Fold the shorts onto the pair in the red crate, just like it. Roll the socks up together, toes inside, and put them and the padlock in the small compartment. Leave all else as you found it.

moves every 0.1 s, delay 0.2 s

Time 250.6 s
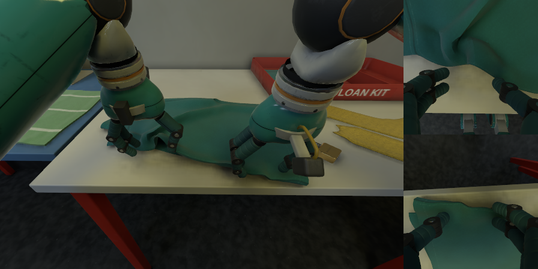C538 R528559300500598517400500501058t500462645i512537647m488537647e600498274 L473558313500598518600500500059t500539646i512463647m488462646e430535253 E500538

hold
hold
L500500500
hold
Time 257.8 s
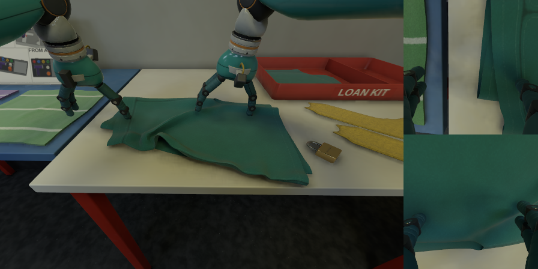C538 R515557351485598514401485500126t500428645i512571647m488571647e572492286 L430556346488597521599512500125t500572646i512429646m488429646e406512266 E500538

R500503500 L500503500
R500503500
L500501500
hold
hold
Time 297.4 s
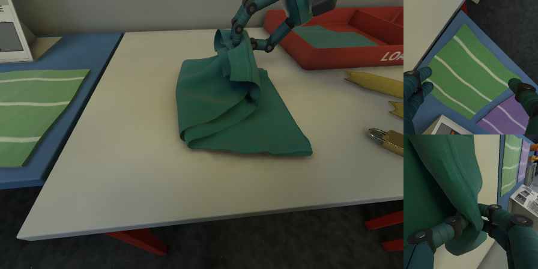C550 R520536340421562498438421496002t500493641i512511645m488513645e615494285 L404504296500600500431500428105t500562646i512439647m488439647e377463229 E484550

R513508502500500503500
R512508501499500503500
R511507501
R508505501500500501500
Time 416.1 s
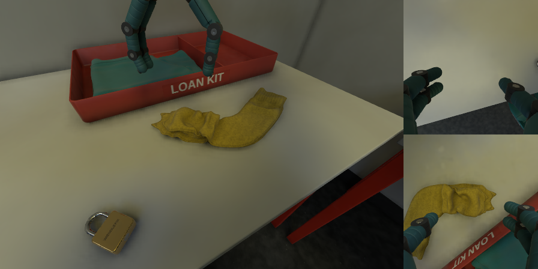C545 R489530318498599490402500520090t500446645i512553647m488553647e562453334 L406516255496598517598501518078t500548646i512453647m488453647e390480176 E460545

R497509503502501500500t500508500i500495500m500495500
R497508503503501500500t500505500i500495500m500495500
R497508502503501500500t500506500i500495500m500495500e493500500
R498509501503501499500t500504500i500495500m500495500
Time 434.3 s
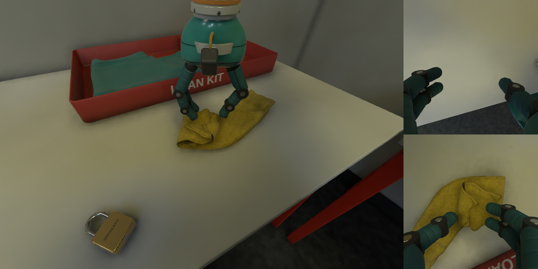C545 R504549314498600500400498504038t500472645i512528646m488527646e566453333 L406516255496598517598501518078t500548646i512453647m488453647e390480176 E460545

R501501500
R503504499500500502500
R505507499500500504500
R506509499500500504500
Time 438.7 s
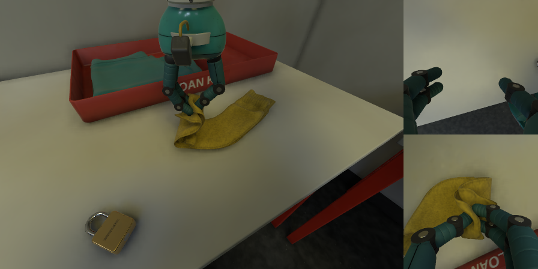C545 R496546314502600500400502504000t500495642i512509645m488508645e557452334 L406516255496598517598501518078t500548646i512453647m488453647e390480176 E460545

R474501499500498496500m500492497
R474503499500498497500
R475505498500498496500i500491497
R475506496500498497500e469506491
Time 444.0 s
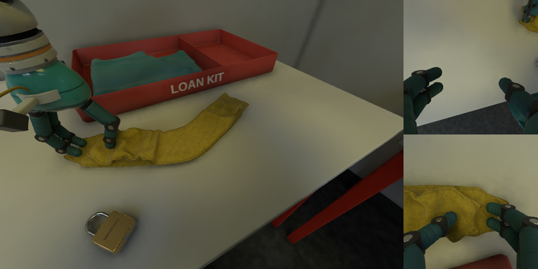C545 R451559301504600501401504489040t500472645i512529647m488529647e513468320 L406516255496598517598501518078t500548646i512453647m488453647e390480176 E460545

R505493501t500495500i500504499m500504499
R507495502500500502500i500503500
R509497501500500504500t500495500i500505500m500505500
R509498501500500505500
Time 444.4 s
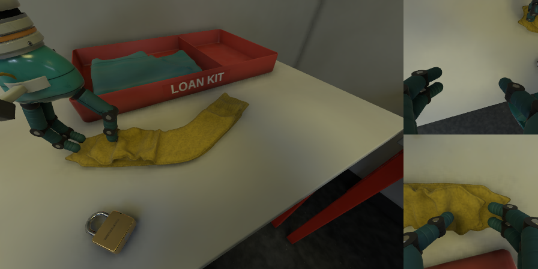C545 R452555301511599501401511489048t500467645i512532647m488532647e512466319 L406516255496598517598501518078t500548646i512453647m488453647e390480176 E460545

R510499501500500504500t500495500i500505500m500505500
R511499501499500503500t500496500i500504500m500504500e512493506
R511499501499500502500t500495500i500505500m500505500e510494505
R510499501t500496500i500504500m500504500
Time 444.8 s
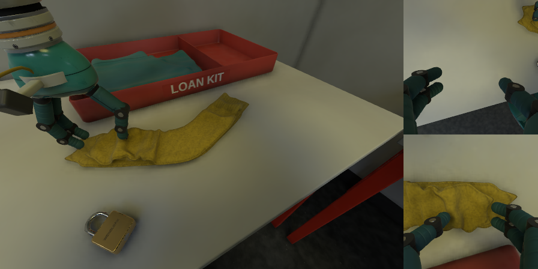C545 R456554301505600501401505489058t500462645i512537647m488537647e518463323 L406516255496598517598500518078t500548646i512453647m488453647e390480176 E460545

R510501500500500501500t500495500i500505500m500505500
R509499501i500504500m500504500
R510499502500500501500t500495500i500505500m500505500
R510501501i500504500m500504500
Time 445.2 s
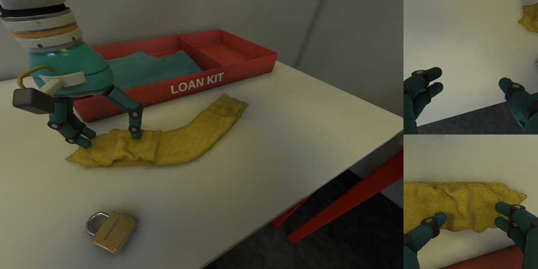C545 R461554302502600501401502489068t500457645i512542647m488542647e522462325 L406516255496598517598500518078t500548646i512453647m488453647e390480176 E460545

R509502501t500495500i500505500m500505500
R509503501i500504500m500504500
R509504501t500495500i500505500m500505500
R509506501500500501500
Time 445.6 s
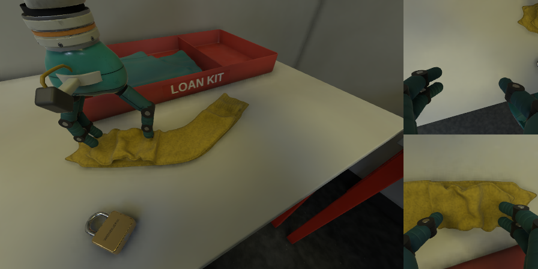C545 R465554302501600501401501489078t500452645i512547647m488547647e526461327 L406516255496598517598501518078t500548646i512453647m488453647e390480176 E460545

R507508501t500496500i500504500m500504500
R506511501499500501500
R503512500
R501507500
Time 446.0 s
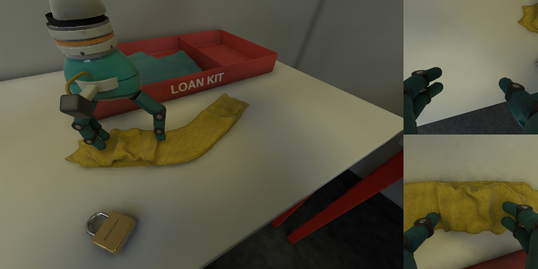C545 R468557303500600501401500489088t500447645i512552647m488552647e529462328 L406516255496598517598501518078t500548646i512453647m488453647e390480176 E460545

R500502500
hold
hold
R500502500
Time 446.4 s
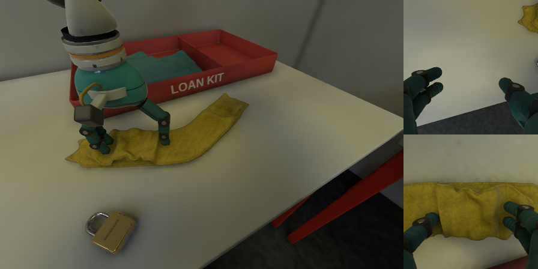C545 R469560303499600500401499489091t500445645i512553647m488553647e530464329 L406516255496598517598501518078t500548646i512453647m488453647e390480176 E460545

R500503500
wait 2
R499503500t500497500i500504500m500504500
R498503500i500504499
R498503500t500495500i500507500m500507500
R498503500i500506500
R498503500t500493499i500509499m500508499
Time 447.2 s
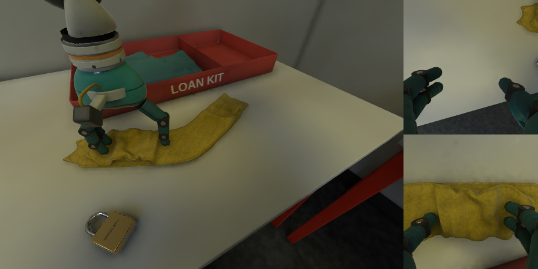C545 R469560303499600500401499489095t500443645i512555647m488555647e529464329 L406516255496598517598501518078t500548646i512453647m488453647e390480176 E460545

R497503499t500493499
R497503499t500490499i500509499m500508499
R498502500
R498502500t500491499i500508500m500508500
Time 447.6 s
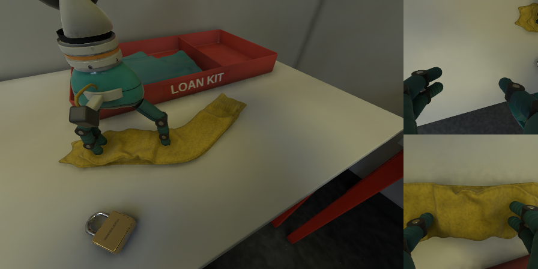C545 R467560303499600500401499489107t500438645i512562646m488561646e528464328 L406516255496598517598501518078t500548646i512453647m488453647e390480176 E460545

R497502499m500507500
R497502499i500506500m500507500
R498502500t500496500i500506499m500506499
R498502500t500499501i500504499
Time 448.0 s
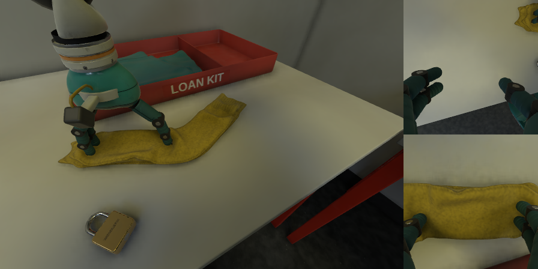C545 R466560303499600500401499489124t500429644i512570646m488570646e527465328 L406516255496598517598501518078t500548646i512453647m488453647e390480176 E460545

R497502499t500499501i500504499m500505499
R497502499t500501502i500503500
Rt500502502i500502500m500502500
R498501500t500504502i500500501m500499501
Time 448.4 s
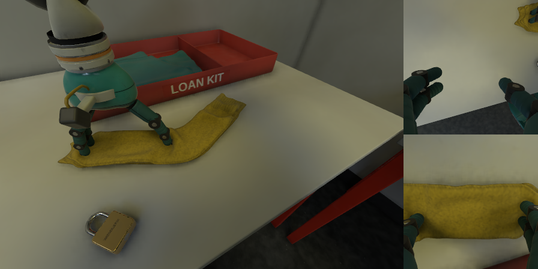C545 R465560303499600500401499489126t500425644i512575645m488576645e526465327 L406516255496598517598501518078t500548646i512453647m488453647e390480176 E460545

Ri500498501m500498501
Rt500504502i500496502m500495502
Rt500507503i500493503m500493503
Rt500510503i500491503m500490503
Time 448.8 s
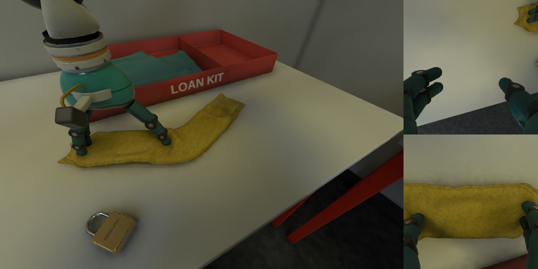C545 R465560303500600500401500489126t500426645i512576646m488577646e526465327 L406516255496598517598501518078t500548646i512453647m488453647e390480176 E460545

Rt500511503i500491503m500491503
Ri500492502m500493502
Rt500507502
Rt500504501i500497501m500497501
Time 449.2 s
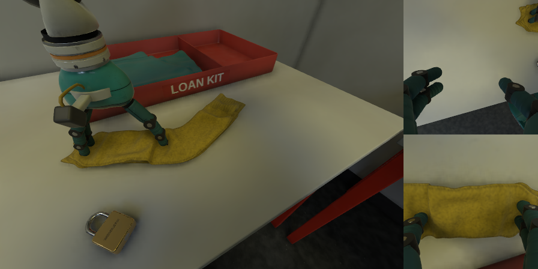C545 R464559303500600500401500489122t500431647i512570648m488570648e526465327 L406516255496598517598501518078t500548646i512453647m488453647e390480176 E460545

Rt500502500i500499500m500499500
Rt500500499i500501499m500500499
Rt500499499i500501499m500501499
R501501499
R501497499
R499492499500500499500
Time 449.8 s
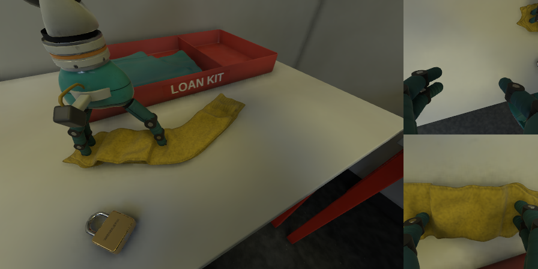C545 R464559303499600500401499489119t500432647i512568648m488569648e526465327 L406516255496598517598500518078t500548646i512453647m488453647e390480176 E460545

R497487500501500498500t500499499i500501499m500501499
R494488499501500498500t500502500i500500499m500499500e492490496
R492491499t500509502i500495502m500494502
R493495499t500502499i500497499m500497499
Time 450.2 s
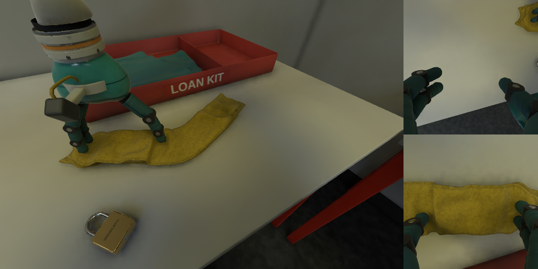C545 R464556302501600500401501489120t500432646i512569648m488569647e525463327 L406516255496598517598501518078t500548646i512453647m488453647e390480176 E460545

R492496500t500501500i500499500m500499500
R492497499t500495498i500503498m500504498
R492497498t500501499i500497499m500497499
R492498499t500503499i500497499m500497499
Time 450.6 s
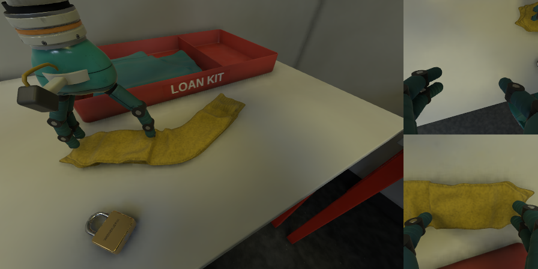C545 R461553302502600501401502489113t500436646i512565647m488565648e522461325 L406516255496598517598501518078t500548646i512453647m488453647e390480176 E460545

R492498500t500505500i500496500m500496500
R493499499i500495500m500495500
R493499499t500502500i500495500m500495500
R493499499i500495500m500495500
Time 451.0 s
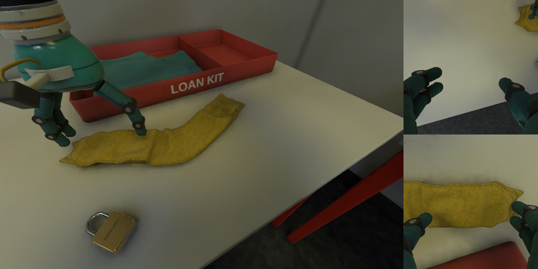C545 R457552302502600501401502489109t500437646i512563647m488563647e520461324 L406516255496598517598501518078t500548646i512453647m488453647e390480176 E460545

R493499499t500504500i500495500m500495500
R493500499t500505500i500495500m500495500
R494500499i500495500m500495500
R494500500t500508500i500495500m500495500
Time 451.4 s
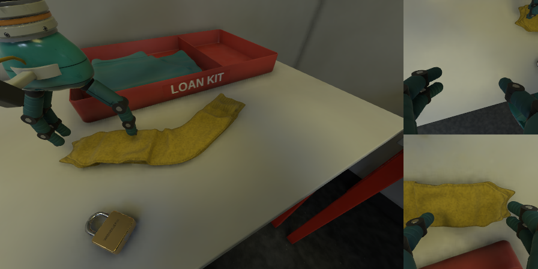C545 R454551301502600501401502489100t500440646i512557647m488557647e518462323 L406516255496598517598501518078t500548646i512453647m488453647e390480176 E460545

R494500500t500504500i500495500m500495500
R494501499t500507500i500495500m500495500
R494501499t500502500i500495500m500495500
R494501499t500506500i500495500m500495500
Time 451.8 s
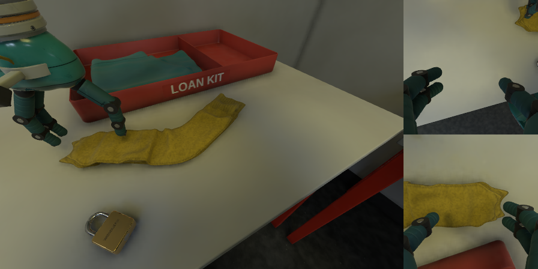C545 R451551301502600501401502489087t500448646i512551646m488551647e516462321 L406516255496598517598501518078t500548646i512453647m488453647e390480176 E460545

R494501500t500503500i500495500m500495500
R494501500i500495500m500495500
R494501499t500503500i500495500m500495500
R495501499t500508500i500495500m500495500
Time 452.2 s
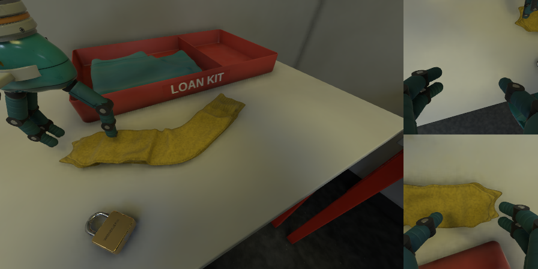C545 R449552301502600501401502489076t500453646i512546646m488546647e513463320 L406516255496598517598501518078t500548646i512453647m488453647e390480176 E460545

R495501499t500504500i500495500m500495500
R495501500t500504500i500495500m500495500
R495501499t500505500i500495500m500495500
R494502499i500495500m500495500
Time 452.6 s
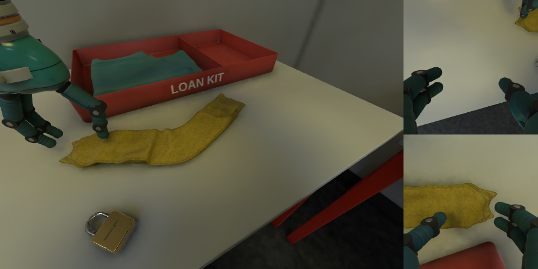C545 R446552300502600501401502489065t500458646i512540646m488540647e512464319 L406516255496598517598501518078t500548646i512453647m488453647e390480176 E460545

R494502500t500505500i500495500m500495500
R495502499t500505500i500495500m500495500
R495502499t500505500
Ri500497500m500497500
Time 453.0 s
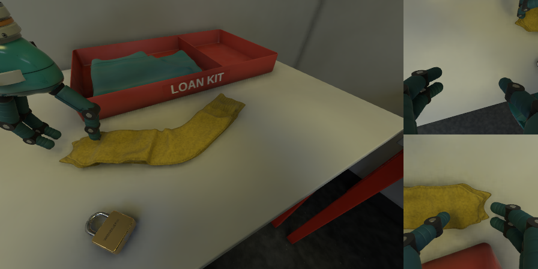C545 R444553300502600501401502489054t500463646i512534646m488534647e510466317 L406516255496598517598501518078t500548646i512453647m488453647e390480176 E460545

R499500500t500501500i500499500m500499500
Rt500501500
hold
hold
R499503500
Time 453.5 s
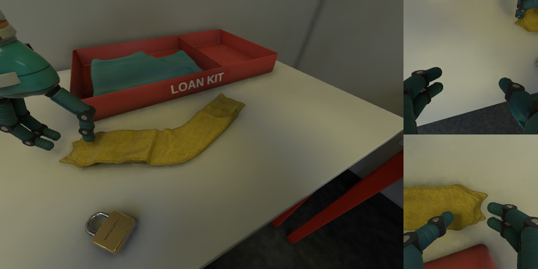C545 R442553300502600501401502489046t500468646i512531647m488531647e509466316 L406516255496598517598501518078t500548646i512453647m488453647e390480176 E460545

R497506501
R497508500
R497508500t500501500i500499500m500499500
R498508500
R498508500t500501500e497502497
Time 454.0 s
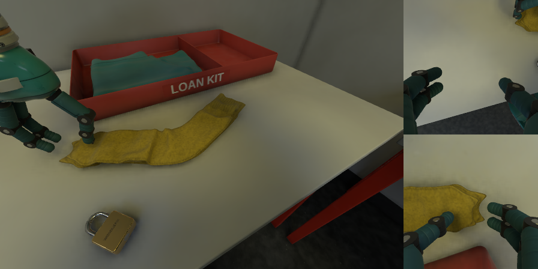C545 R442555300502600501401502489046t500468646i512531647m488531647e508468316 L406516255496598517598501518078t500548646i512453647m488453647e390480176 E460545

R499508500
R499508500t500502500i500498500m500498500
R501506500t500504499
Rt500502500i500499500m500499500
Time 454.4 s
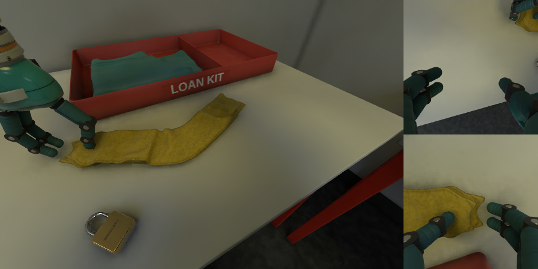C545 R441559300502600501401502489044t500469646i512530647m488530647e506470314 L406516255496598517598501518078t500548646i512453647m488453647e390480176 E460545

R502503501t500502500i500499500m500498500
R502502501t500507499i500495499m500494499
R502502501t500504500i500495500m500496500
R502502501t500504499m500497499
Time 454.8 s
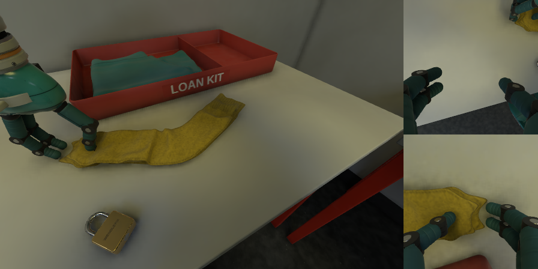C545 R441560300502600501401502489041t500471645i512528647m488528647e506470314 L406516255496598517598501518078t500548646i512453647m488453647e390480176 E460545

R502502500t500499501i500500501m500500501
R502502500t500501500i500499500m500499500
R502502500t500507499i500494499m500494499
R503502501t500513496i500489497m500489497
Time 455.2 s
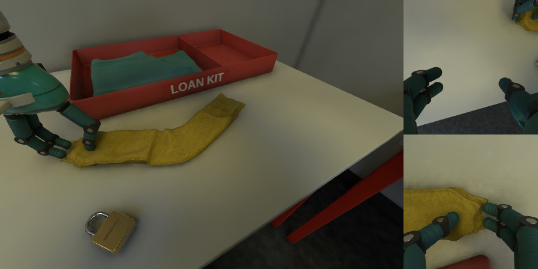C545 R442560300502600501401502489032t500475644i512524647m488524646e507470315 L406516255496598517598500518078t500548646i512453647m488453647e390480176 E460545

Rt500515495i500488496m500488496
R502501500t500512496i500490497m500490497
R502500500500500500500t500508498i500493498m500493498
R502500501i500495500m500495500
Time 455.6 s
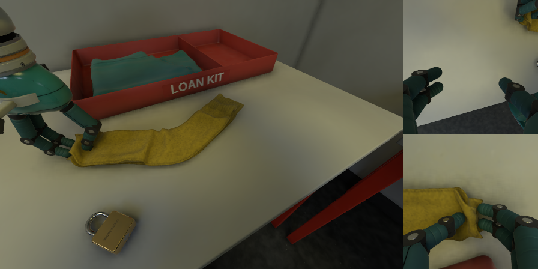C545 R443560300502600501401502489012t500486641i512515644m488515644e508470316 L406516255496598517598500518078t500548646i512453647m488453647e390480176 E460545

Rt500504500i500495500m500495500
R501500500t500503500m500496500
Rt500502501i500497500m500497500
Rt500500501i500499500m500499500
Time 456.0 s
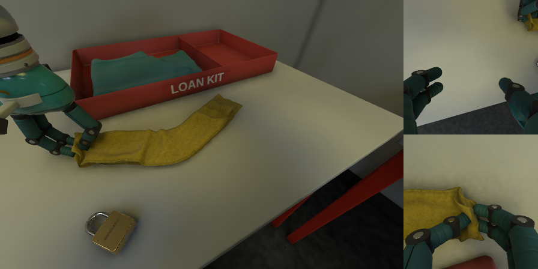C545 R444560300502600501401502489001t500492640i512510644m488510643e508470316 L406516255496598517598501518078t500548646i512453647m488453647e390480176 E460545

Rt500498502i500500501m500500501
R501500500t500504499i500495499m500496499
R502500500t500508497i500491497m500492498
R502500500t500509496m500492497
R501499500i500491496m500492497
Rt500509496i500491497m500492497
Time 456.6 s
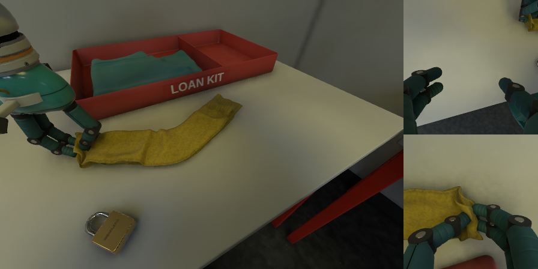C545 R444560300502600501401502489000t500492642i512509645m488509645e509470316 L406516255496598517598501518078t500548646i512453647m488453647e390480176 E460545

R500500500
hold
Rm500492497
Rt500510496i500491496
R501499500500500502500
R501497500499500505500
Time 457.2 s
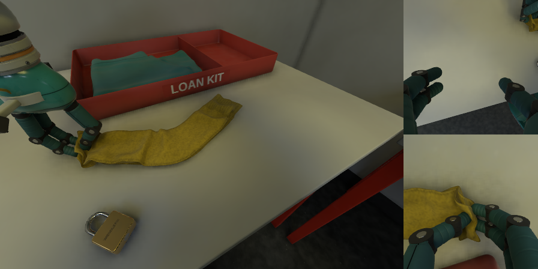C545 R445560300502600501401502489000t500493642i512508645m488507645e509469317 L406516255496598517598501518078t500548646i512453647m488453647e390480176 E460545

R502495501499500508500m500491496
R503493501499500511500i500490496
R505493501498500514500
R506493501498500516500
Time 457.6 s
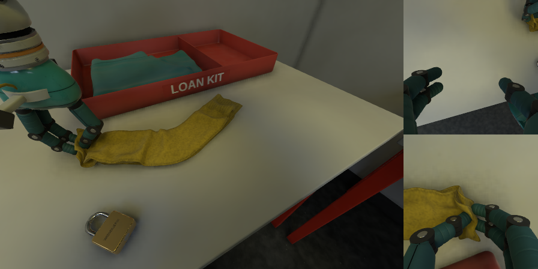C545 R445558301493600500401493489000t500493643i512508645m488508645e513468320 L406516255496598517598500518078t500548646i512453647m488453647e390480176 E460545

R506494500498500516500e529495515
R506495500498500515500t500510495
R506497500499500512500
R505498500499500509500
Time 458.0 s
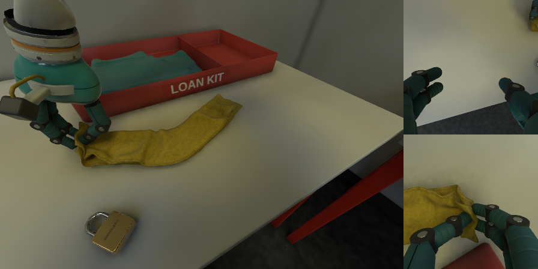C545 R447555301470595497405470490000t500493643i512508646m488507645e525466327 L406516255496598517598500518078t500548646i512453647m488453647e390480175 E460545

R503499500499499505500
hold
R500500501500500500500
hold
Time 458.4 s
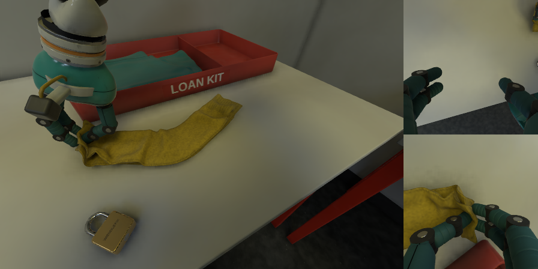C545 R448554301459591495409459490000t500493643i512509646m488507645e533466330 L406516255496598517598501518078t500548646i512453647m488453647e390480175 E460545

R500500500
R502500500500500501500
R505499501500500504500
R509499501499500507500
R512500501499500509500
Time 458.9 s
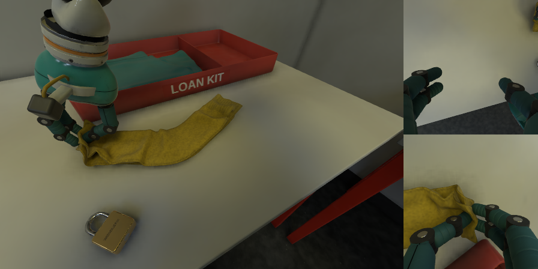C545 R449554301458591496410458490000t500493643i512509646m488507645e534466330 L406516255496598517598501518078t500548646i512453647m488453647e390480176 E460545

R515501501499500511500
R517501502498500512500
R517501502498500511500
R517503502499500510500
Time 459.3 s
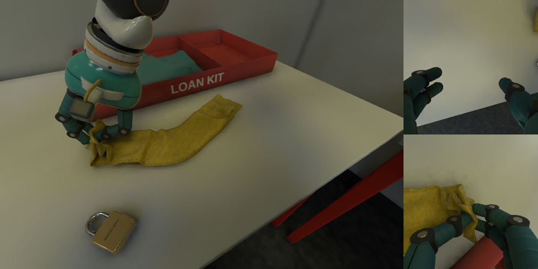C545 R454554301446584494417445491000t500493643i512509646m488507645e545470333 L406516255496598517598500518078t500548646i512453647m488453647e390480176 E460545

R515505501500500509500
R513507501499500507500
R511507501499500506500
R508505501500500505500
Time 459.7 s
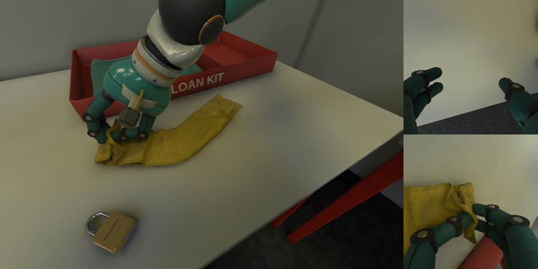C545 R461555302434575493426434492000t500494643i512509646m488507645e560477334 L406516255496598517598500518078t500548646i512453647m488453647e390480176 E460545

R505503501
hold
hold
R500500500500500494500
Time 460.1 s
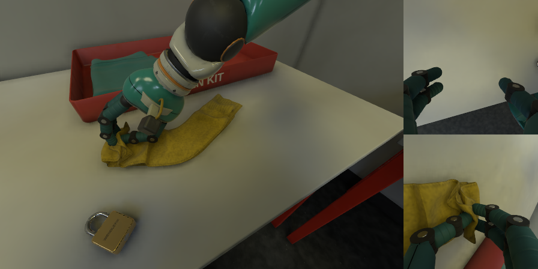C545 R464556303430571493429430492000t500494643i512509646m488507645e567482333 L406516255496598517598501518078t500548646i512453647m488453647e390480176 E460545

R500499500501500488500t500508497i500491496m500492497
R499498500502500485500t500505498i500493497m500495498e468470505
R500499500501500484500t500499501i500499499m500499500
R500499500501500484500t500495502i500502500m500503501
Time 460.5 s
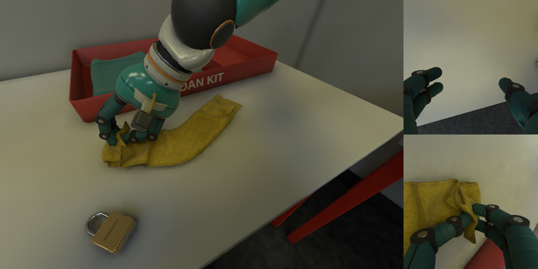C545 R464556303439579493422438491000t500493643i512509646m488508645e562477334 L406516255496598517598501518078t500548646i512453647m488453647e390480176 E460545

R500499500502500485500t500493502i500504500m500505501
R500499499502500485500t500493502i500504501m500505501
R500499500501500484500m500504501
R500500500501500484500m500502500
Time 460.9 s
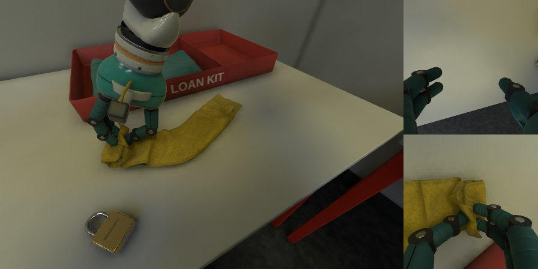C545 R464556303458591496410458490006t500488645i512511646m488511646e549466334 L406516255496598517598501518078t500548646i512453647m488453647e390480176 E460545

R500500500502500485500t500498500i500502500m500503500
R501500500502500485500i500502500m500502500
R501500500502500485500t500497500i500503500m500503500e473493490
R500500500501500485500t500498500
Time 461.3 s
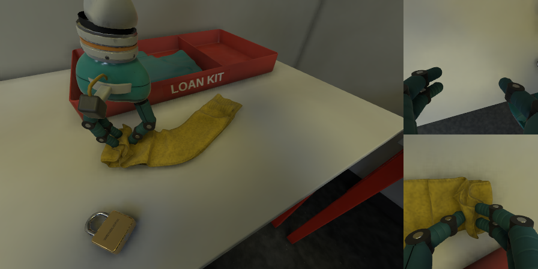C545 R465556303480598498403480489013t500484646i512514647m488514647e537461331 L406516255496598517598501518078t500548646i512453647m488453647e390480176 E460545

R500500500501500485500t500497500i500504500m500504500
R502501499502500485500t500497500i500504500
R502500500502500485500t500497500i500505500m500504500
R501501500501500486500t500497500i500506500m500503500
